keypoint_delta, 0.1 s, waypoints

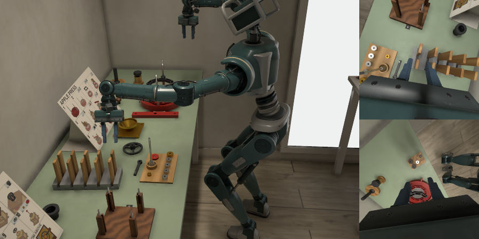R 31 642 2069, 0 100 1, 91 0 -42, 44. L -307 784 1191, 0 89 -47, -100 0 1, 34. Base. Camera 973, -2 51 86, 100 4 0

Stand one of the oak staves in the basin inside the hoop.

R501500501498500497499500498 L502512499497499501496500499 B499500500
